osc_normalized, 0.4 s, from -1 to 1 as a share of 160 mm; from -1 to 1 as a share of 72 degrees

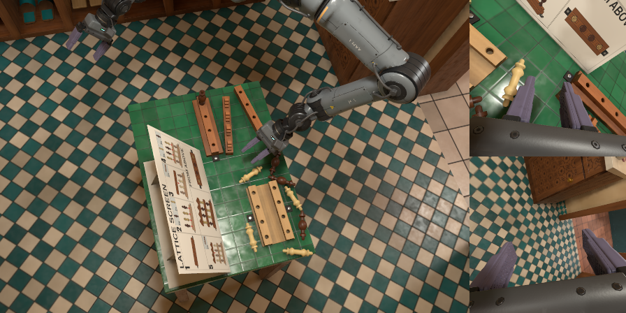R 350 -298 921, 76 -13 -64, 55 -40 73, 94. L 236 357 893, 65 -28 -71, -7 -95 30, 37. Base. Camera 741 594 2156, -34 -20 -92, -66 75 8

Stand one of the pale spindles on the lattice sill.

[0.000, 0.000, 0.000, 0.000, 0.000, 0.000, -1.00, 0.041, 0.204, -0.076, 0.207, -0.063, -0.079, 0.21, 0.000, 0.000, 0.000]
